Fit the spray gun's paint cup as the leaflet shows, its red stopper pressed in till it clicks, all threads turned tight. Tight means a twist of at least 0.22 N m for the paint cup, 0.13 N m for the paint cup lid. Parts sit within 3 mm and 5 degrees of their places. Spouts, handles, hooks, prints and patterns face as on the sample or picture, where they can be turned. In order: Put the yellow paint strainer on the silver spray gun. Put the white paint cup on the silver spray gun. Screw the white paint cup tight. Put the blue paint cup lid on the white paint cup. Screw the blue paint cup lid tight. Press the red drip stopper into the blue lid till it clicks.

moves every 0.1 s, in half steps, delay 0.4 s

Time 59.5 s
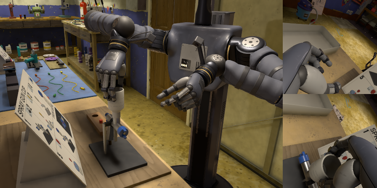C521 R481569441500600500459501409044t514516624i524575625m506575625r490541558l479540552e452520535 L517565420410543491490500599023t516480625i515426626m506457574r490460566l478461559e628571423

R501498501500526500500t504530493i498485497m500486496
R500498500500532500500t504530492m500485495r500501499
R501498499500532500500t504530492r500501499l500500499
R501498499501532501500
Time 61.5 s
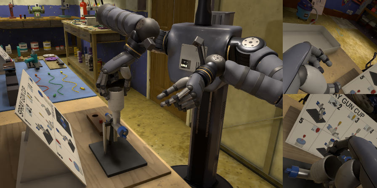C521 R481569440500600500402500482042t503518623i526573625m508576625r490543556l478542551e469514517 L517565420410543491490500599023t516480625i515426626m506457574r490460566l478461559e628571423

Rt515524495i497489497m498487496
Rt506508500i499496499m499495499
R501498501500504500500t500499500i500501500m500501500
Rt501498500i500502500m500502500
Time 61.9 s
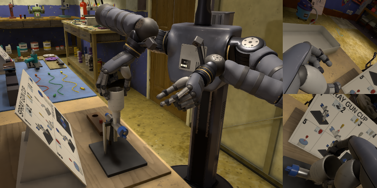C521 R481569440500600500404500472043t507517623i525574625m507576625r490543556l478542551e467514519 L517565420410543491490500599023t516480625i515426626m506457574r490460566l478461559e628571423

R501496501500502500500t501497500i500503500m500503500
R501490501t501496500i500504500m500504500
R500482500t504490500i499511500m500511500r500498504l500499503
R500472500t506488501i499513500m499512500r500499504
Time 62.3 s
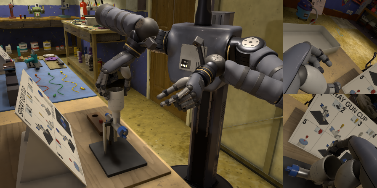C521 R481569440500600500404500472046t505515623i525575625m507578626r490543556l478542551e467514519 L517565420410543491490500599023t516480625i515426626m506457574r490460566l478461559e628571423

R500464500t506492501m499507500r500498507l501498506
R500460500t505497501i499504500r500499505l501499503
R499464501t503500500r500500504e510480505
R501478501r500500502l500500502
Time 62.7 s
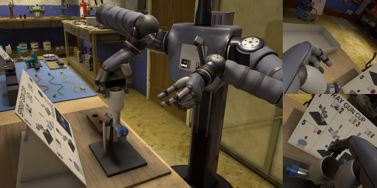C521 R481566440500600500404500473062t508508624i525584626m507586626r490541558l478541552e467514519 L517565420410543491490500599023t516480625i515426626m506457574r490460566l478461559e628571423

R501492501r500500502
hold
Rr500500501l500500502
R497502503t501496500i500504500m500505500
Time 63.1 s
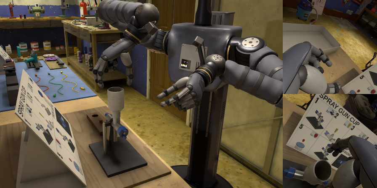C521 R481558441500600500404500473073t514502625i524591626m506591626r490541564l479539556e469510520 L517565420410543491490500599023t516480625i515426626m506457574r490460566l478461559e628571423

R491510519500498500500t501495500i500505500m500506500
R480518537
R466528561500498500500t500498500i500502500l501500500
R458536579500496500500
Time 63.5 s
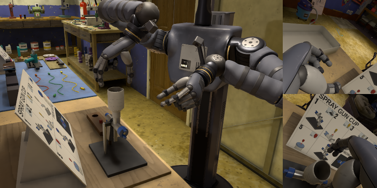C521 R481558441500600500404500473073t514502624i524591626m506591626r490540566l478539559e469509520 L517565420410543491490500599023t516480625i515426626m506457574r490460566l478461559e628571423

R453542586501496499500e442514579
R453542586501496499500e449514581
R456540586500496500500e455518584
R456540586501496501500
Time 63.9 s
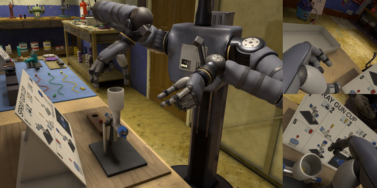C521 R476563450500600500404500471084t515497624i524596626m507596626r490540566l479539560e462511527 L517565420410542491490500599023t516480625i515426626m506457574r490460566l478461559e628571423

R455540584
R455542584501496499500
R455542584
R452540584500496500500e485532603
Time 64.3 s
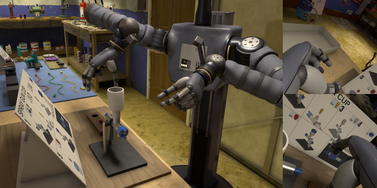C521 R466572469500600499405500468084t515497624i524596626m507596626r490540566l479539559e450514545 L517565420410542491490500599023t516480625i515426626m506457574r490460566l478461559e629571423

R449540581500496500500
R445540577500496500500
R438544572
R432544565501496501500
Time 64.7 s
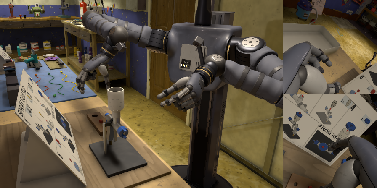C521 R455581488500600500406500466084t515497624i524596626m507596626r490540566l479539559e443522566 L517565420410543491490500599023t516480625i515426626m506457574r490460566l478461559e629571423

R424542556
R418542547500496500500
R413540533500496500500
R407540520500496500500e509512524
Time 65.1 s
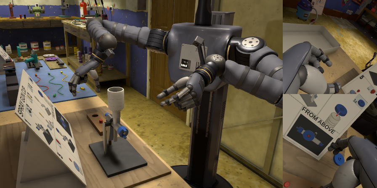C521 R442590504500600500407500463084t515497624i524596626m507596626r490540566l479539559e443532589 L517565420410543491490500599023t516480625i515426626m506457574r490460566l478461559e629571423

R403540512e502504509
R406540510500498500500e497502494
R423542508500496500500e495502488
R442544504e494506487
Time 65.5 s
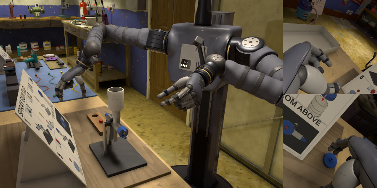C521 R424599513500600500408500460084t515497624i524596626m507597626r490540566l479539559e446540603 L517565420410543491490500599023t516480625i515426626m506457574r490460566l478461559e628571423

R469540501500498503500
R490534498
R500518497499500501500
R503506500
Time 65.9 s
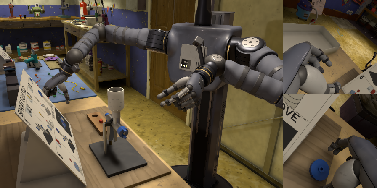C521 R405609515501600501409501458084t515497624i524596626m507597626r490540566l479539559e446541603 L517565420410543491490500599023t516480625i515426626m506457574r490460566l478461559e628571423

hold
hold
R497514503t500504500i500497500m500497500
R496530504t500505500i500496500m500496500
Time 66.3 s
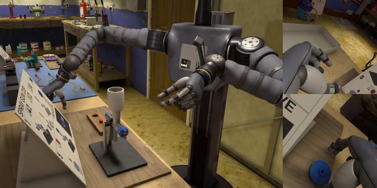C521 R403615515500600500410500457084t515497624i524596626m507597626r490540566l479539559e445543601 L517565420410543491490500599023t516480625i515426626m506457574r490460566l478461559e628571423

R497534506t500505500i500496500m500496500
R497530503t500505500i500496500m500496500
R499524501t500505500i500496500m500495500
R501516499t500505500i500496500m500495500
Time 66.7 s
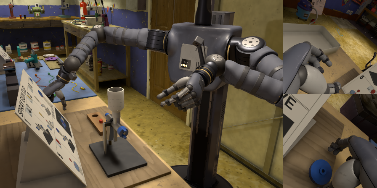C521 R402617516500600500410500457080t515500624i524594626m507595626r490540566l479539559e445543601 L517565420410543491490500599023t516480625i515426626m506457574r490460566l478461559e628571423

R503508500t500505500i500496500m500495500
Rt500504500i500496500m500495500
Rt500504500i500496500m500495500
Rt500504500i500496500m500495500
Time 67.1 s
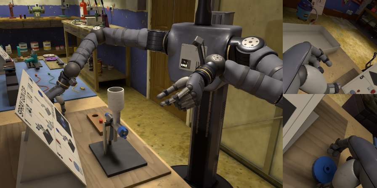C521 R402623516500600500410500457068t515506624i524589626m506589626r490540566l479539559e444544600 L517565420410543491490500599023t516480625i515426626m506457574r490460566l478461559e628571423

Rt500504500i500496500m500495500
Rt500499500i500495500m500499500
Ri500495500
Rt499500500i500500499m500499499
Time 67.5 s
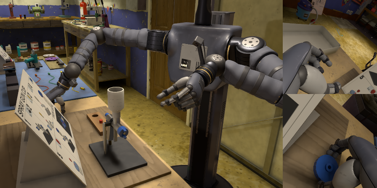C521 R402624516500600500410500457058t515511624i524584626m506583626r490540566l479539559e444545599 L517565420410543491490500599023t516480625i515426626m506457574r490460566l478461559e628571423

Rt500509500i500499500m500496499
Rt501516499i499496500m500493499r500500497l500500497
Rt501519497i499492499m500491498
Rt501517498r500500497
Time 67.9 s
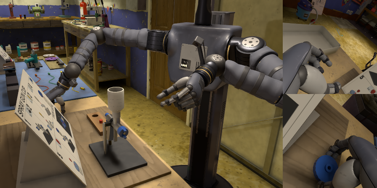C521 R402624516500600500410500457056t515510624i524580626m506581626r490540566l479539559e444545599 L517565420410543491490500599023t516480625i515426626m506457574r490460566l478461559e628571423

Rt501517498i499490499m500489498r500500497l501501498
Rl501501498
Rr500500497l500501498
R500494500
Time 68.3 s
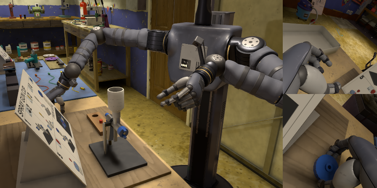C521 R402624516500600500410500457052t515513624i524580625m506581625r490540563l479539557e444545599 L517565420410543491490500599023t516480625i515426626m506457574r490460566l478461559e628571423

R500484500t501519497i500492499m500491498r500501497l500500498
R504468499500490500500
R513452499500476500500i499492499r500501498l500501498
R530432497500464500500
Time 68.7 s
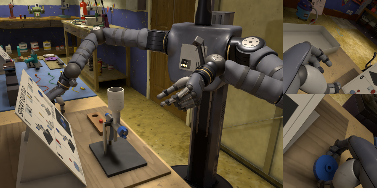C521 R402624516500600500410500457052t515512625i523579625m506580625r490540560l479541554e444545599 L517565420410543491490500599023t516480625i515426626m506457574r490460566l478461559e628571423

R553420495500454500500
R563414495500448500500r499501499l500501499
R567416493500446500500
R567418493500446497500
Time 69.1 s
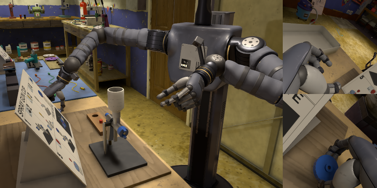C521 R404615516500600500415500447052t515513624i524579625m506580625r490541557l478541552e446544603 L517565420410543491490500599023t516480625i515426626m506457574r490460566l478461559e628571423

R567418490500446497500
R569420483500446500500
R572424478500448500500
R571428468501448499500e488472475
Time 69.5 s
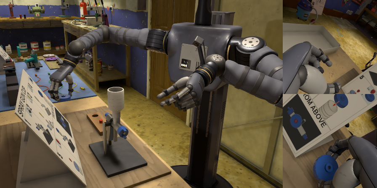C521 R418597515499600500442500418052t515513624i524579625m506580625r490542556l478542551e450544612 L517565420410542491490500599023t516480625i515426626m506457574r490460566l478461559e628571423

R571432457501446499500e481460458
R568440444500446497500e477454445
R565450435500448497500e475452428
R563456427500448500500e477452418
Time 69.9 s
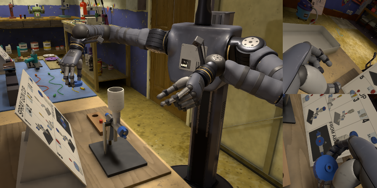C521 R433580511499600500478500402052t515513624i524579625m506580625r490542556l478542551e451543613 L517565420410543491490500599023t516480625i515426626m506457574r490460566l478461559e629571423

R560464421500448500500e479456406
R557474414499448499500e482462394
R552480409499448499500
R550482409500448500500
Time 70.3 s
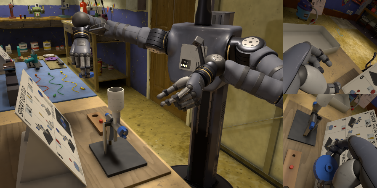C521 R448567498500600500519500402052t515513624i524579625m506580625r490542556l478542551e446533602 L517565420410543491490500599023t516480625i515426626m506457574r490460566l478461559e628571423

R550484409500448500500
R548484407500448500500e515488370
R550484406500448500500e528490367
R551484408500448500500e541496363
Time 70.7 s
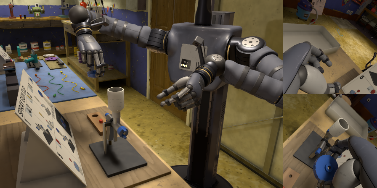C521 R460561479500600500556500417052t515513624i524579625m506580625r490542556l478542551e443525579 L517565420410543491490500599023t516480625i515426626m506457574r490460566l478461559e628571423

R550486409499450499500e553502365
R542490418497454500500
R534494434499462501500
R525504456500472500500
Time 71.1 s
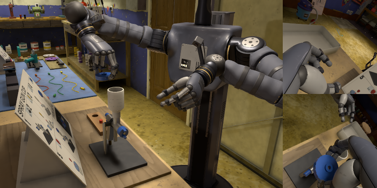C521 R471558459500600501584501446052t515513624i524579625m506580625r490542556l478542551e446522550 L517565420410543491490500599023t516480625i515426626m506457574r490460566l478461559e628571423

R514514477500480500500
R505510490499490501500
hold
hold
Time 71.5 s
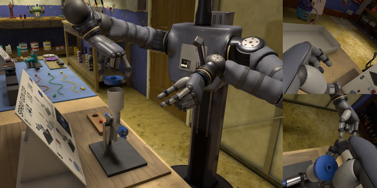C521 R480556443500600500597500475052t515513624i524579625m506580625r490542556l478542551e459523523 L517565420410543491490500599023t516480625i515426626m506457574r490460566l478461559e628571423

hold
R499500501
R499504501498500504500
R498508504498500507500
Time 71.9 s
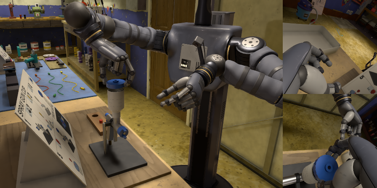C521 R482558441500600500598500482052t515513624i524579625m506580625r490542556l478542551e463525517 L517565420410543491490500599023t516480625i515426626m506457574r490460566l478461559e628571423

R498510504500500506500
R500510503
R500510500
R500510500
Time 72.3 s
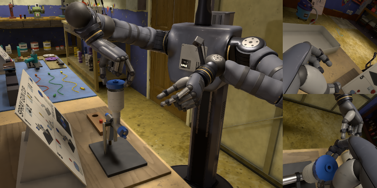C521 R481558441498600499598502482052t515513624i524579625m506580625r490542556l478542551e463525518 L517565420410543491490500599023t516480625i515426626m506457574r490460566l478461559e628571423

R500508500
R500508500
R500508500
R500508500
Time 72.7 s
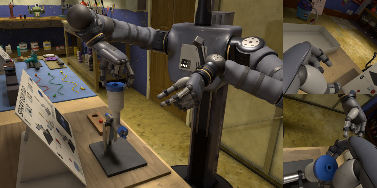C521 R481561441496600500598504482052t515513624i524579625m506580625r490542556l478542551e462525519 L517565420410543491490500599023t516480625i515426626m506457574r490460566l478461559e628571423

R500508500
hold
hold
R499506499500526500500e483490523
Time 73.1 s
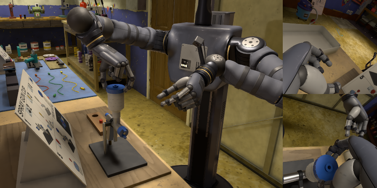C521 R481562441496600499598504482052t515513624i524579625m506580625r490542556l478542551e461526519 L517565420410543491490500599023t516480625i515426626m506457574r490460566l478461559e628571423

R499506499500554500500
R499506499500578500500e463474566
R499506499500594500500
R499506499500600500500e484444566
R499506499500600500500
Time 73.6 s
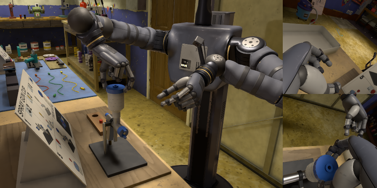C521 R481562441496600500597504475052t516512624i524579625m507579625r490542556l478542551e460525521 L517565420410542491490500599023t516480625i515426626m506457574r490460566l478461559e628571423

R500506497500598500500e527416535
R500506497500594500500
R501506499500594500500e574402501
R500506497500594500500
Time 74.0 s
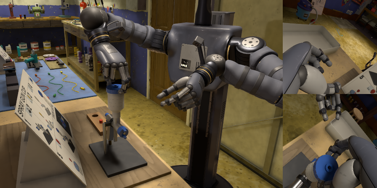C521 R481562441496600502561504421052t516512624i524579625m507579625r490542556l478542551e454517535 L517565420410542491490500599023t516480625i515426626m506457574r490460566l478461559e628571423

R499506499500596500500e588432472
R499506499501598501500t503519498m499491499r500501499e561472460
R499506499501600501500e532508449
R499506499501602501500e514534438
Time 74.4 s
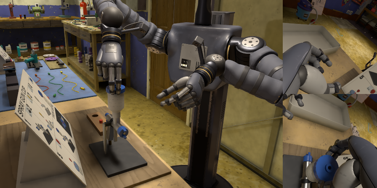C521 R481563441499600504494504400052t515512624i524579625m506579625r490542556l478542551e464498539 L517565420410543491490500599023t516480625i515426626m506457574r490460566l478461559e628571423

R499506499501602501500e506552430
R499506499501604501500e512560424
R499506499500604500500
R500506500500604500500e532560428
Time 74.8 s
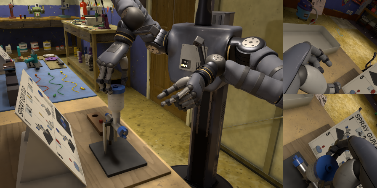C521 R481563440502600504430504429052t514512624i523579625m506580625r490543556l478542551e477490531 L517565420410543491490500599023t516480625i515426626m506457574r490460566l478461559e628571423

R501506499501596501500e519580432
R499506499501580501500e514576444
R500506500501556501500
R501506499500526500500
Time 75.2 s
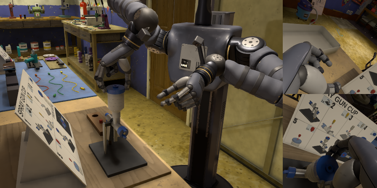C521 R481563440504600502400504498052t515512624i523579625m505579625r490543556l478542551e481501517 L517565420410543491490500599023t516480625i515426626m506457574r490460566l478461559e628571423

hold
hold
hold
R501506499501500504500t502510499i500496500m500495499
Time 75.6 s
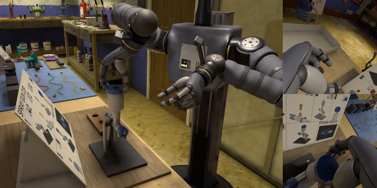C521 R481563441504600499416503554052t514513624i523579625m505580626r490543556l478542551e484514505 L517565420410543491490500599023t516480625i515426626m506457574r490460566l478461559e628571423

R503506500502498509500t500501500i500499500m500499500
R503506500503496506500t500499500i500501500m500501500
R501506499501488501500t499498500i500502500m500502500
R501504499500468500500t500497500i500503500m500503500e475500514
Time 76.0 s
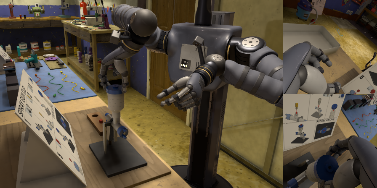C521 R481563441504600499417504556052t515513624i523579625m505580626r490543556l478542551e485514505 L517565420410543491490500599023t516480625i515426626m506457574r490460566l478461559e628571423

R500502500500448500500t500495500i500505500m500505500r500499502l500499501
R499500501500426500500t500497500m501504500r500498504l500499502e459464548
R499498501500408500500r500498507l501498505
R500498503500400500500m501500500l501499503
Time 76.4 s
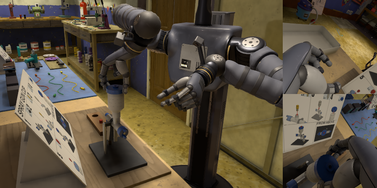C521 R481563441500600500415500553056t515511624i523582625m505582626r490543556l478542551e485514505 L517565420410543491490500599023t516480625i515426626m506457574r490460566l478461559e628571423

R501500501500400497500l501498505
R500500500500400497500r500500502
R500500500499400499500r500500502
R500500500499400499500r500500502l500500502e439530566
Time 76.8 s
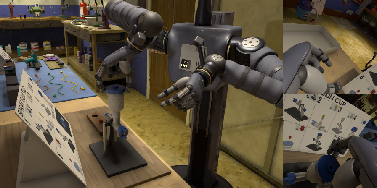C521 R481564440500600501400500502064t515507624i524586625m506587626r490541560l478541554e475509514 L517565420410542491490500599023t516480625i515426626m506457574r490460566l478461559e628571423

R499500501500400500500r500500502
R499500501500402500500
R500502500500404497500
R499502499500406497500
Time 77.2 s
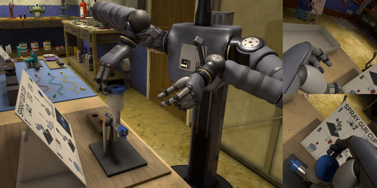C521 R481564440500600501427501432064t515507624i524586625m506586626r490540564l479539558e460512529 L517565420410543491490500599023t516480625i515426626m506457574r490460566l478461559e628571423

R499500499499408499500
R499500499500408500500e497566470
R500502500500404500500
R500504500501402499500
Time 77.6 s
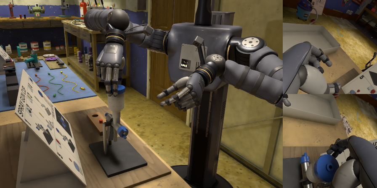C521 R481564441500600501493501400064t515507624i524586625m506586626r490540566l478539560e450522538 L517565420410543491490500599023t516480625i515426626m506457574r490460566l478461559e628571423

R500500500500400500500
R500500500500408500500
R501500501500426500500e548486440
R501500501500452500500
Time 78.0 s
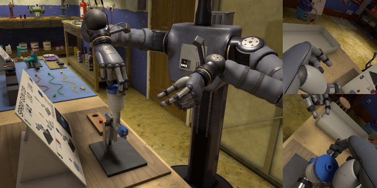C521 R481564441500600501559501419064t515507624i524586625m506586626r490540566l478539560e449535533 L517565420410543491490500599023t516480625i515426626m506457574r490460566l478461559e628571423

R500498500499480501500
hold
hold
Rt500501500i500499500m500499500
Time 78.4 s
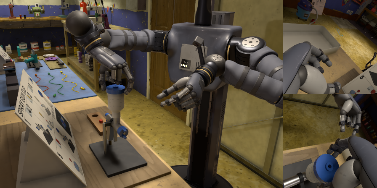C521 R481564441501600501596500473064t515507624i524586625m506586626r490540566l478539560e459537518 L517565420410543491490500599023t516480625i515426626m506457574r490460566l478461559e628571423

Rt500505500i500495500m500495500
R500500500500502500500
R499500501500508500500t500505500i500495500m500495500
R499500501500516500500t500499500i500495500m500495500
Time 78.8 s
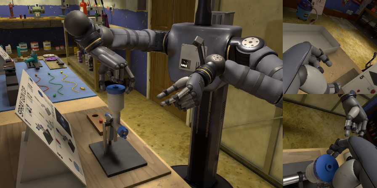C521 R481564441500600500598500482064t515507624i524586625m506586626r490540566l478539560e461536516 L517565420410543491490500599023t516480625i515426626m506457574r490460566l478461559e628571423

R500500500500532500500t501500500i500499500m500499500
R500500500500554500500t501507500i500498500m500497499r500500499l501500499e462498548
R499500501500576500500t501515499i499495500m500495499r500500497l501500497
R499500501500592500500t501519498i499493499m500492498
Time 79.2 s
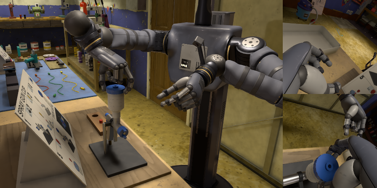C521 R481564441500600500597500478055t515511624i524582625m506581626r490540566l478539560e460536517 L517565420410543491490500599023t516480625i515426626m506457574r490460566l478461559e628571423

R501500501500598500500i499492499r500500497l501500497e469468566
R501500501500596500500t501518498i499490499m500490498r500500497l501500497
R503500500500594500500
R503500500500592500500r500500497l500500498
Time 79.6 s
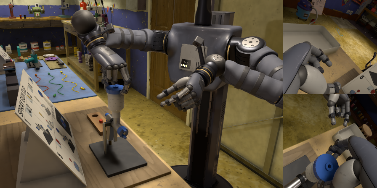C521 R481564441500600501577501436053t515512624i524581626m506580625r490540564l479539558e453536527 L517565420410543491490500599023t516480625i515426626m506457574r490460566l478461559e628571423

R503500500500592500500l500500498e518440502
R503500500500596500500r500501497l500501498
R501500499501598501500
R501500499501600501500e552452447
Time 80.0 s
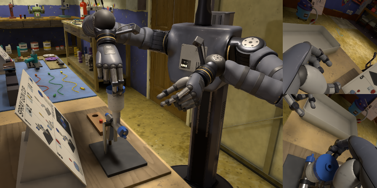C521 R481564441500600501516501401052t514512624i524580625m506579625r490540561l479539555e449527538 L517565420410543491490500599023t516480625i515426626m506457574r490460566l478461559e628571423

R503500497501602501500t503519497r500501499l500501499
R503500497501602501500
R501500499501602501500e570482428
R501500499501602501500t504519498r499501499l500501499
